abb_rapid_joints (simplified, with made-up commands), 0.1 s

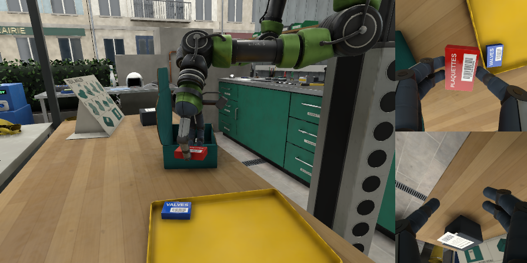R joints 3 4 85 -42 -100 -64, 486 -335 123, 14 -13 -98, 50 87 -4, 65, tips 0 -42 146, 12 41 147, -12 40 146. L joints -5 0 91 -40 -82 -102, 484 257 119, 0 1 -100, 33 94 1, 40, tips 0 28 145, 12 -29 147, -12 -29 147. Torso joints 808. Base. Camera 491 754 316, -5 -96 -29, -100 5 -2
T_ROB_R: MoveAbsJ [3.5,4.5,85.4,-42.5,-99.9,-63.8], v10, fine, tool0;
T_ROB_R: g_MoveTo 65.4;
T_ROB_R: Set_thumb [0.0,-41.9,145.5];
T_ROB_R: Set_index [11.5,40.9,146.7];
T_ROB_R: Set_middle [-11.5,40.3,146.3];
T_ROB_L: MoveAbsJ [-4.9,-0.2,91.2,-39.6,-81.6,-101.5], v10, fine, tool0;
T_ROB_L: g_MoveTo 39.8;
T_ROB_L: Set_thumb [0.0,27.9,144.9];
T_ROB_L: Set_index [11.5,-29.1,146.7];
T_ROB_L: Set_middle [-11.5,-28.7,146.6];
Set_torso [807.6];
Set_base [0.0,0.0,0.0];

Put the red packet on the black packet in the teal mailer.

T_ROB_R: g_MoveTo 65.3;
T_ROB_R: Set_thumb [0.0,-42.0,145.5];
T_ROB_R: Set_index [11.5,41.4,146.5];
T_ROB_R: Set_middle [-11.5,40.6,146.4];
T_ROB_L: MoveAbsJ [-14.9,2.4,89.6,-40.1,-92.4,-90.6], v400, fine, tool0;
T_ROB_L: g_MoveTo 25.0;
T_ROB_L: Set_thumb [0.0,17.6,142.1];
T_ROB_L: Set_index [11.5,-20.1,144.7];
T_ROB_L: Set_middle [-11.5,-18.9,144.6];
Set_base [0.0,-0.1,0.0];
